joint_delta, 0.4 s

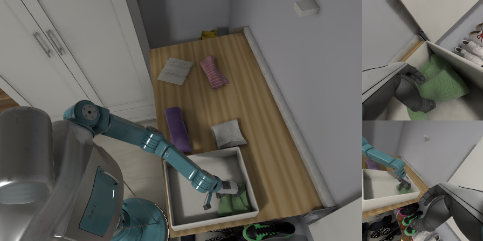R joints 56 49 -43 95 95 -66 -16, 508 -190 1032, -11 30 -95, 63 75 17, 51, tips 15 14 124, 21 79 125, 4 80 125. L joints 40 13 -45 76 3 -73 57, 574 139 815, -2 -1 -100, -96 -27 2, 56, tips 15 -12 124, 21 -82 125, 4 -83 125. Torso joints 348. Base. Camera 523 -174 1915, -15 52 -84, 99 12 -11

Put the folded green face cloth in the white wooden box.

R500500500499500500500499t500500500i500500500m500500500 L509498507488525490482506t500503500i500496500m500498501 B500500500
